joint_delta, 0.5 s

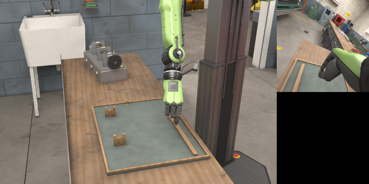R joints -56 80 71 -5 115, 254 -682 987, 1 0 -100, 74 -67 1, 2, tips 16 35 124, 16 58 125, 7 45 63, -10 43 56. Torso joints 921. Base. Camera 974 -1361 1562, -73 53 -43, 59 81 -1

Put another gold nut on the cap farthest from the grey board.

R500507499506500498t501511497i501490496m500500500r500499500 T499 B500500500
